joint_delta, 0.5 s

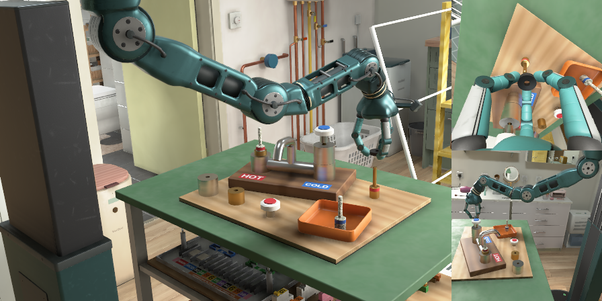R joints 18 53 54 12 -69 162, 675 -175 143, 0 0 -100, -100 1 0, 27, tips 0 -22 152, 19 11 152, -18 10 152. Torso joints 757. Base. Camera -512 -925 631, 63 70 -32, 73 -68 -6

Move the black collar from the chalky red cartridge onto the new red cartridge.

R497486473490548514485t500509496i487492494m512493494 B500500500
